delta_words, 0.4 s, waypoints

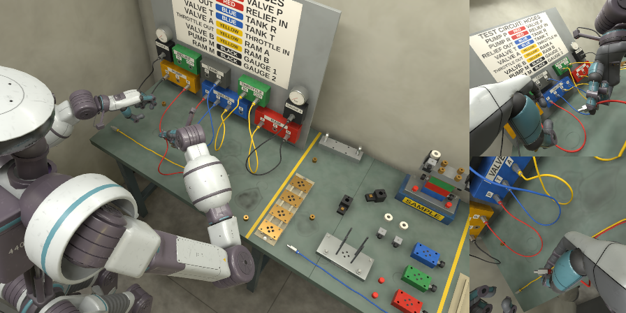R -258 1139 933, -83 34 45, 45 87 19, 1, tips 21 43 153, 24 73 155, 9 56 79. L -331 1089 1020, 46 85 25, -73 52 -44, 18, tips 24 -31 134, 25 -86 135, 8 -54 92. Base. Camera 2067, 1 80 59, 100 -2 0

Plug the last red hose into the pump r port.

R left 10 up 72 away 33 tipnear 1 cw 15 tipleft 7 close 1t503522492i504477491m500500500 L left 86 down 15 away 24 tipnear 3 ccw 20 tipleft 4 close 1t500501500i500500499m500500500 B500500500
